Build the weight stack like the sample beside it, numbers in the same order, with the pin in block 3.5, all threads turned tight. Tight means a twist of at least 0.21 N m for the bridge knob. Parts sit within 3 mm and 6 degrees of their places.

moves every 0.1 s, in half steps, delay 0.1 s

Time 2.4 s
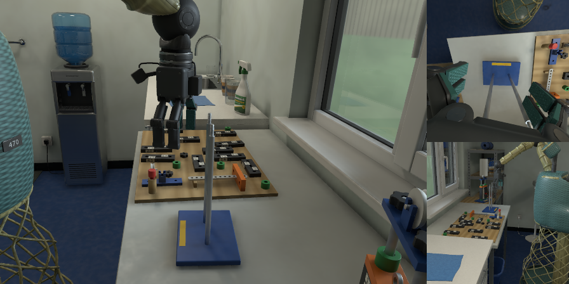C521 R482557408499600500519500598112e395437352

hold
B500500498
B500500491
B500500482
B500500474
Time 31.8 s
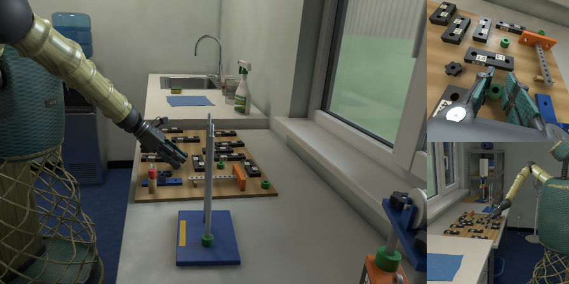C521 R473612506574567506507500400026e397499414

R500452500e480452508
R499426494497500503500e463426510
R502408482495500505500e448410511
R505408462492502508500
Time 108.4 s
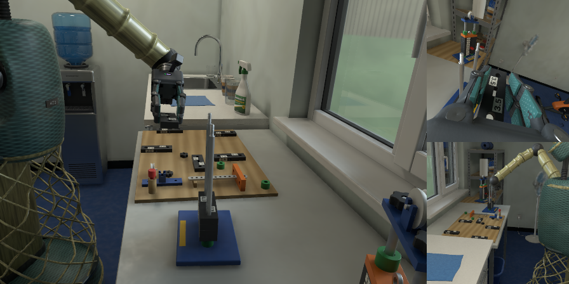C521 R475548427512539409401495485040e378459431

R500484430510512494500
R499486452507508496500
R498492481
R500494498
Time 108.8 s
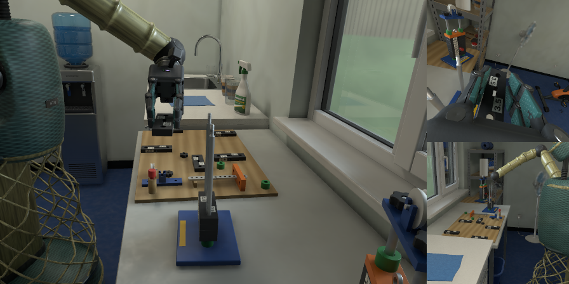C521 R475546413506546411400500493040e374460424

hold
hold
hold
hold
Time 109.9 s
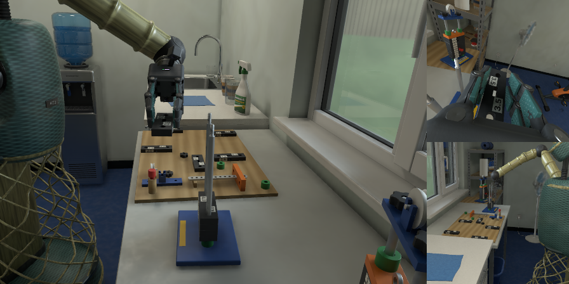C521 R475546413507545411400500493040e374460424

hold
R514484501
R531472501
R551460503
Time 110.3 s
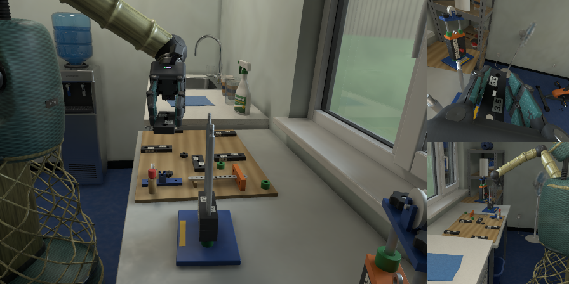C521 R478543413506546411400500493040e375460426

R565458503500498498500
R575466503
R576482501
R563496502498498500500
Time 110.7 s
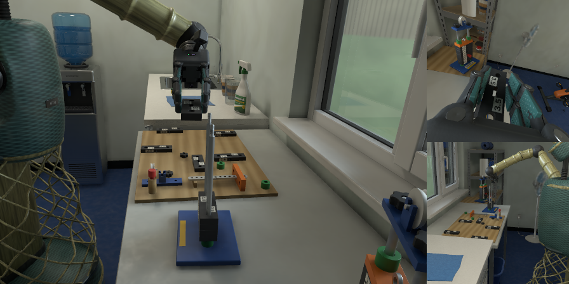C521 R494537413507546412400500493040e383463431

R545506502
R522516501
R506526501
R500530502
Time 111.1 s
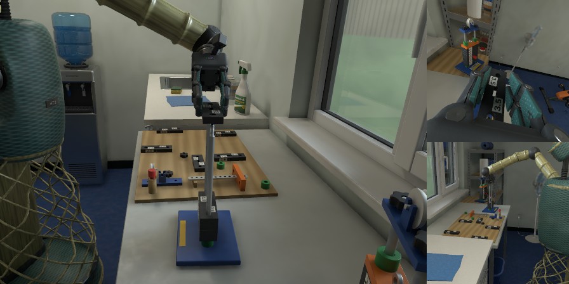C521 R500540413508546411400501492040e389466434

R500526502
R500512502
R498502501
hold
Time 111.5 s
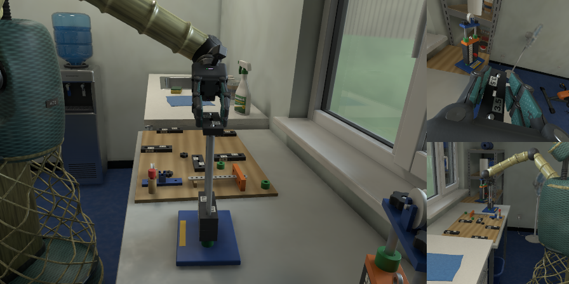C521 R500545413508546411400500492040e390468433

hold
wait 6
R500498502
R500502502
R500506502
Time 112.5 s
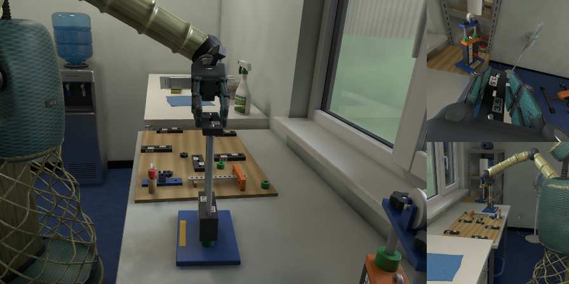C521 R500545413508546411400500492040e390468433

R500512502
R500520502
R500530502
R500542502
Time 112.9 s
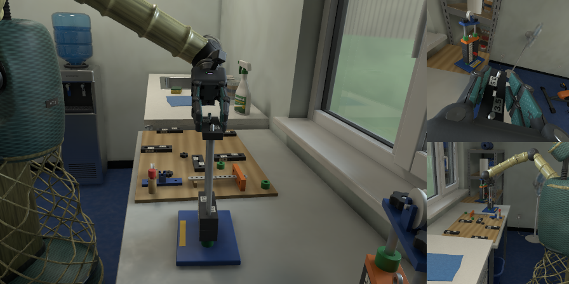C521 R500549413508545411400501492040e392470433

R500560502
R500576502
R500588502
R500590502
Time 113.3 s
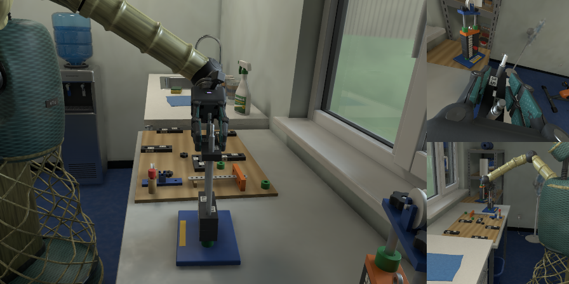C521 R500563413508545411400500492040e397477432

R500592502
R500586502
R500572502
R500556502
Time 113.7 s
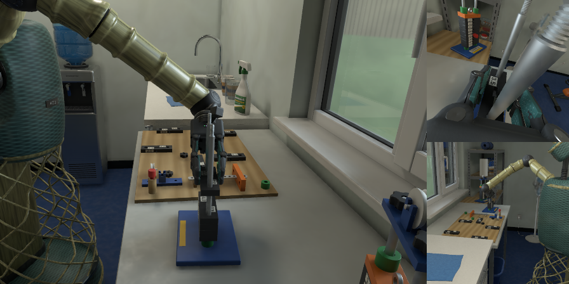C521 R500583413508545411400500492040e404487432

R501540502
R501528502
R500514502
hold
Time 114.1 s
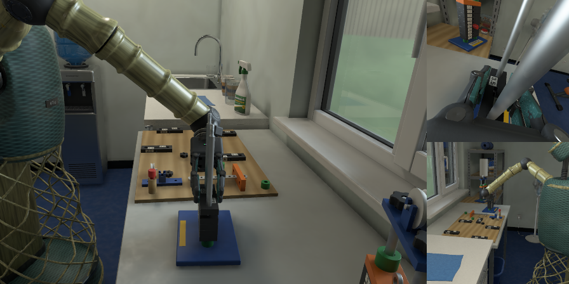C521 R500592413507546411400500492040e406491432

hold
R500498502500500500514
hold
hold
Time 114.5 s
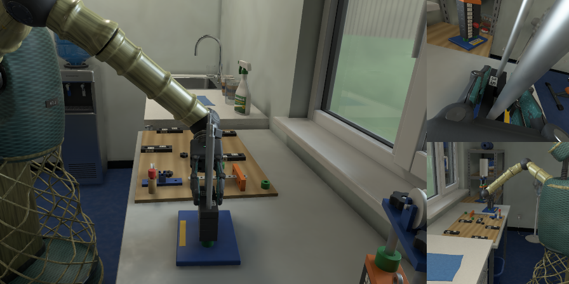C521 R500592413507546411400500492048e406491432

hold
R499498504
R499492522
R497484547
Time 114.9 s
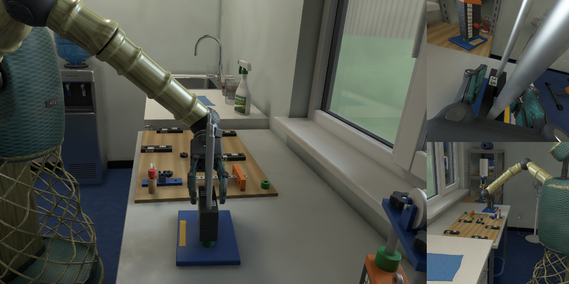C521 R500591415507546411400500492054e406490433

R495474575500498502500
R492470595500496502504
R488474604499490506500
R485480607499482512500
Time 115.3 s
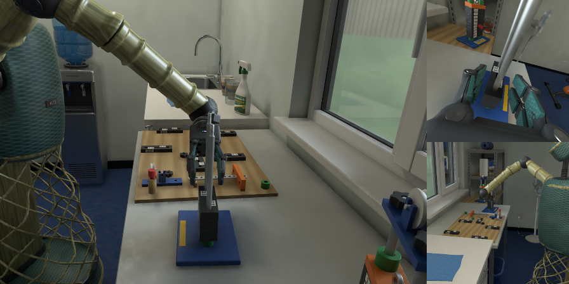C521 R498586434510546412401498487058e408485440

R482486607498476516500
R481492609498472518500
R481494609500470518500
R481496609500470518500
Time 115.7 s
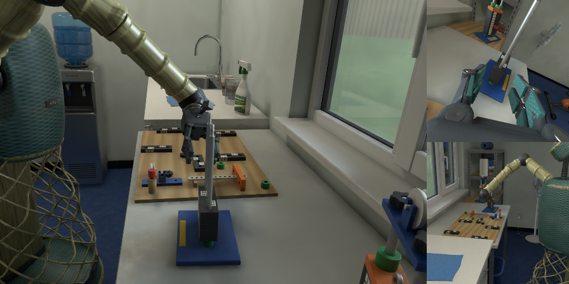C521 R494583457522547414406486468058e408479449

R477500608500468516500
R476502605502466517500
R474504603505466515500
R475506601505466515500
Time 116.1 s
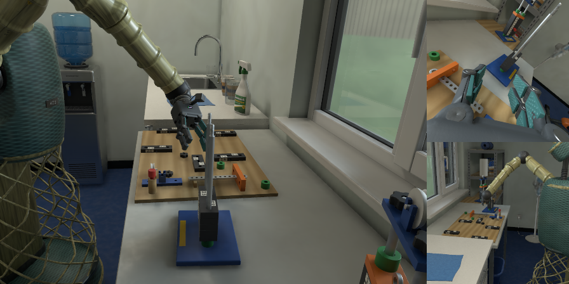C521 R488584480537551422420476446058e408474457

R476510597505466513500
R474514593507464512500
R471516590507464512500
R470518585508464510500
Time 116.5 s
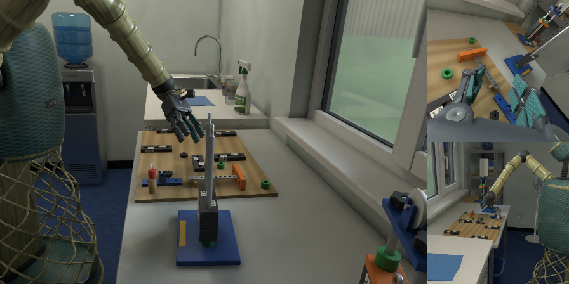C521 R482586501551558436440471426058e408471461

R470522587510464509500
R467522591511464507500
R465520597511466505500
R466520603510466502500
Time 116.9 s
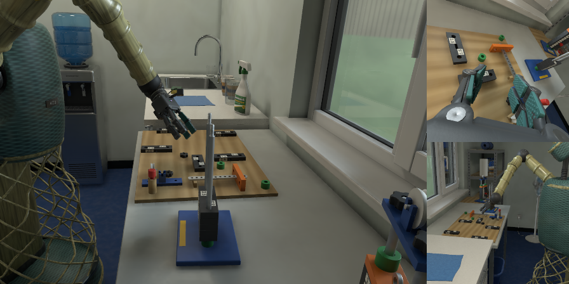C521 R475591520562564455462474411058e409472463

R467518605511468498500
R467516607512470494500
R467512607512474493500
R467512609510474492500
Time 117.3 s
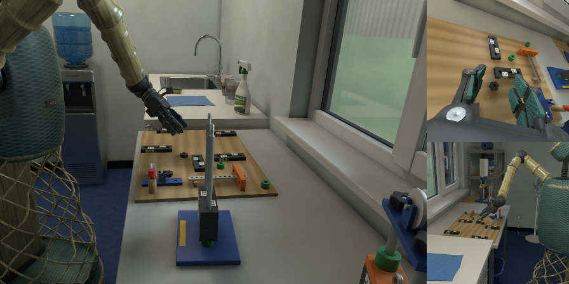C521 R467594543572565475482482403058e413474471

R469512608510476490500
R469510606510478490500e521516560
R467508607511478488500
R467506607509478486500
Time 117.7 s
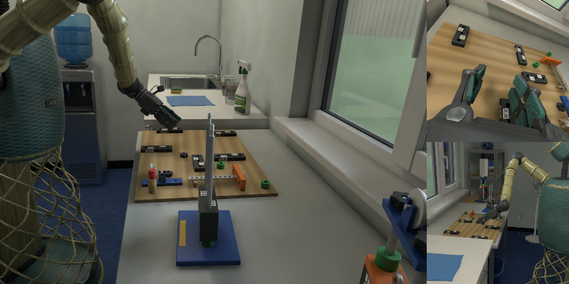C521 R460596566579560492498490401058e417478484

R469506608509480486500
R471506606509482486500
R472506604510484484500e517526578
R472504596509484486500
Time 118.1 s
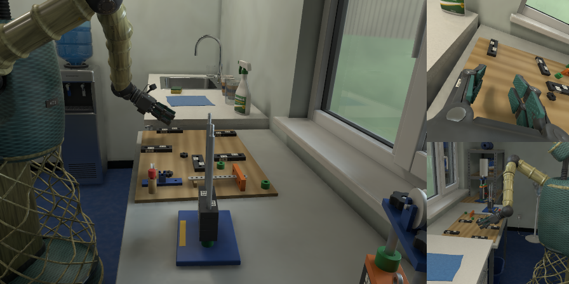C521 R453597589586551507510496401058e422484500

R477502575509488490500e520540539
R486502550506492491500e527554508
R495502521e519540496
Re507516496
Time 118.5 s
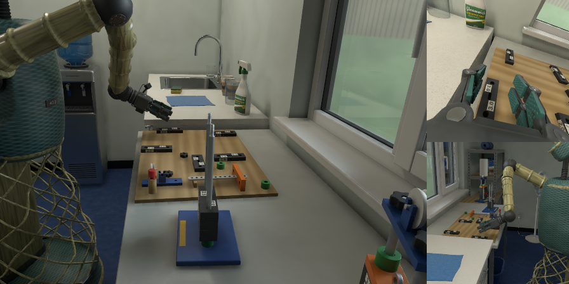C521 R450598601588546514516500401058e426493505

R498498501500498500500
hold
hold
hold
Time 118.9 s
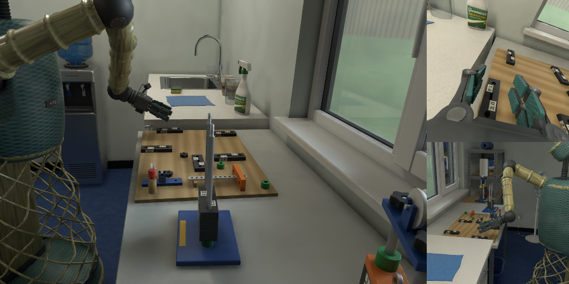C521 R450598601588546515517500401058e426493505

R500500500
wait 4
R499502498
hold
hold
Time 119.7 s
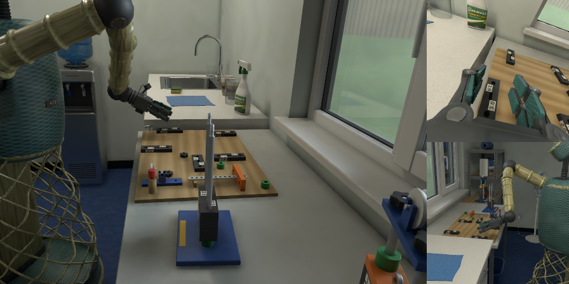C521 R450598601588546515517500401058e426493505

hold
R506520501
R514542501e521550497
R516552502e530576486
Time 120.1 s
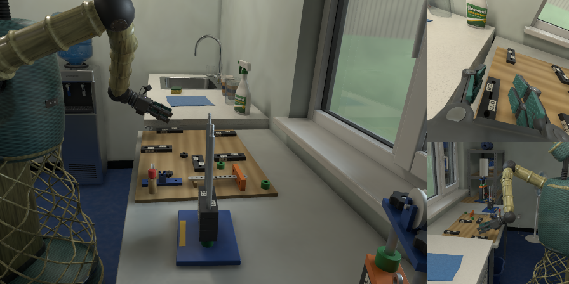C521 R451602601588546515517500401058e428498505

R514550501e525566491
R512542501e516550500
R510534502e513546495
R506522501e510536490
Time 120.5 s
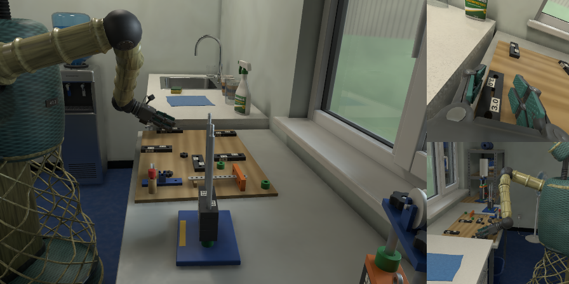C521 R454612602588546515517500401058e432510503

hold
hold
R498500501500500500470
hold
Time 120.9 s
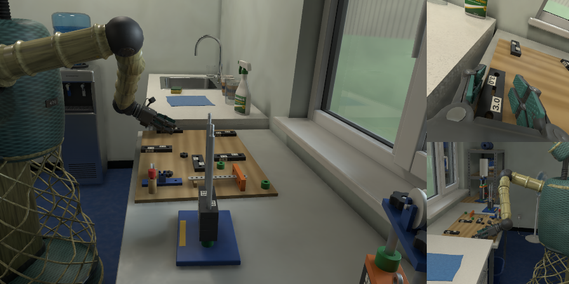C521 R454613601588545515517500401055e433512502

R500500500
hold
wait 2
R502478499
R503452497
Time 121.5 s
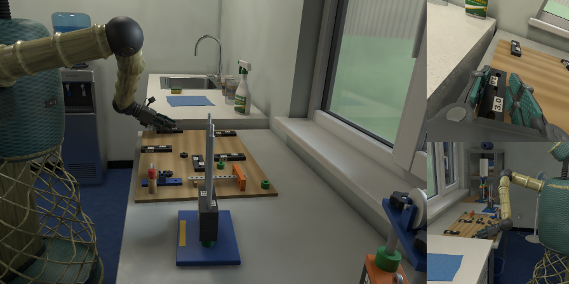C521 R454613602588546515517500401040e433511502

R501424488500504500500e484446472
R500410473500506500500e478436462
R505424450500512502500e479444450
R511446427497518503500e482458443
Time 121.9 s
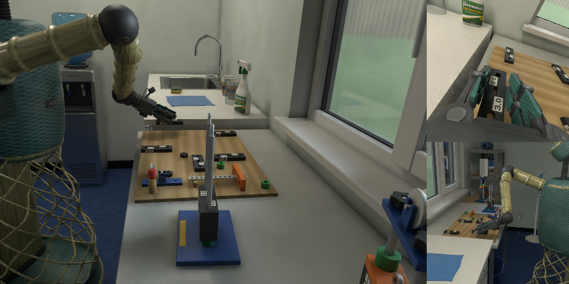C521 R454597597588546512514500401040e429500493

R513464407497522503500e484470437
R514470396497526503500e483472432
R513472392497528503500e479472431
R511472392497528503500
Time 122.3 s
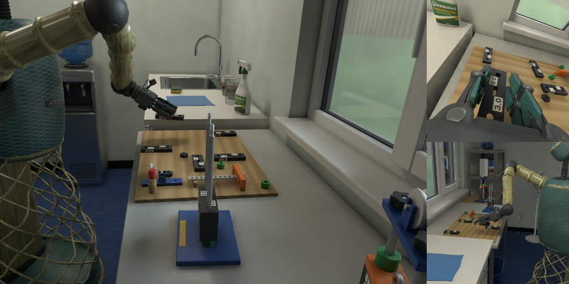C521 R457589577587549497497498400040e425493479

R513472390497528503500
R513472390495530503500
R511472392496530501500
R511470392498530501500
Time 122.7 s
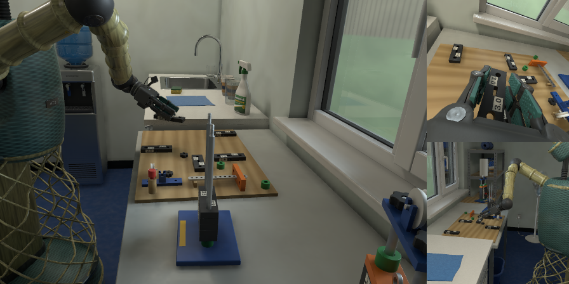C521 R460584554583551478477495403040e420489463

R511470392498530501500
R509470389498532501500
R509470391498532500500
R508470393498532500500e464480444
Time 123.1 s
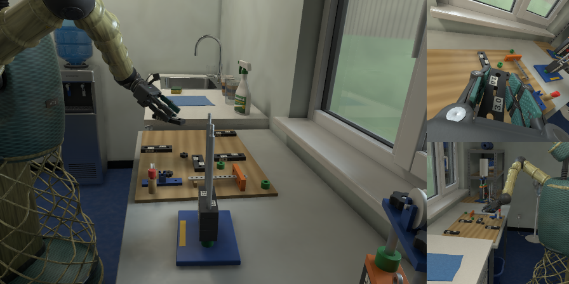C521 R463578530575552460456494410040e412486449

R507470391498532500500
R506468393498532500500
R508470393496532499500e455468463
R511470392496532499500e450452476
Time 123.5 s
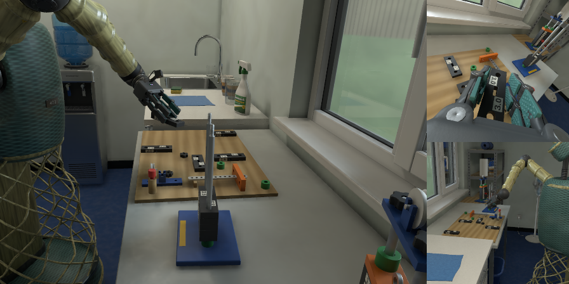C521 R464572507564552443437493423040e403481437

R508466395498532500500e452464468
R508466395499530498500e456476461
R509470391499528498500e452460479
R509470391499528498500e451460481
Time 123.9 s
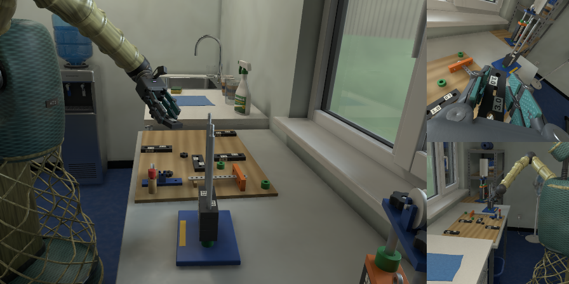C521 R467566484550550430421492439040e393473431

R509464397499528496500
R510466396497528495500
R511468392497526495500
R510468394499526496500
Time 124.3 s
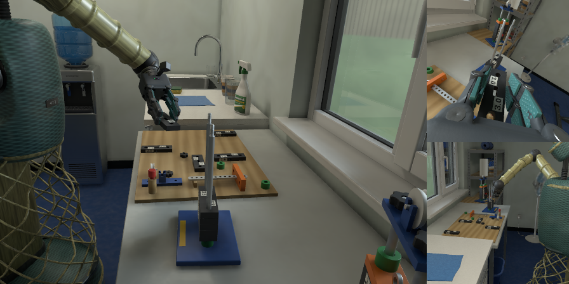C521 R469560461536549420410494456040e384471423

R509466397499526496500e465486482
R509466397497524497500e467472499
R512466396497524495500e471480493
R512466396497524495500
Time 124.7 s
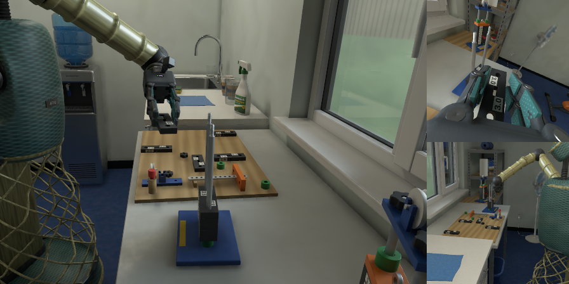C521 R472553438522547415404496473040e377468419

R509470399497522495500
R509472410497520495500
R508476432499516496500
R506480454499512498500
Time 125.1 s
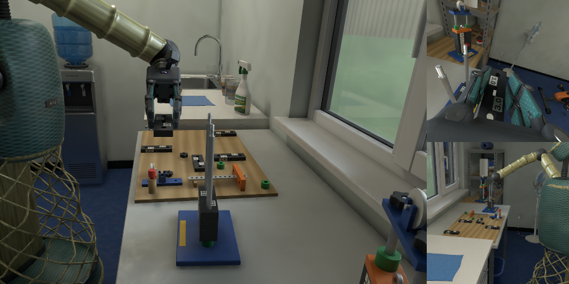C521 R474548417509546412401499489040e373469415

R503488478
R501494494
hold
hold
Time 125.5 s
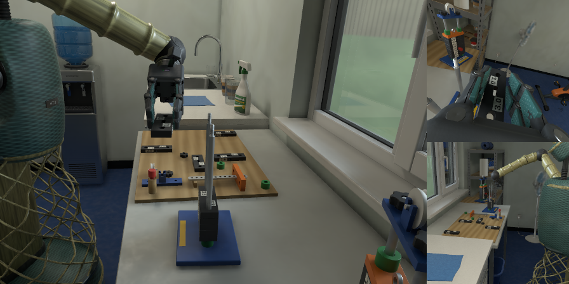C521 R475546413506546411400500493040e373469414

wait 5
R499496504
hold
R499496504
hold
hold
R514484503
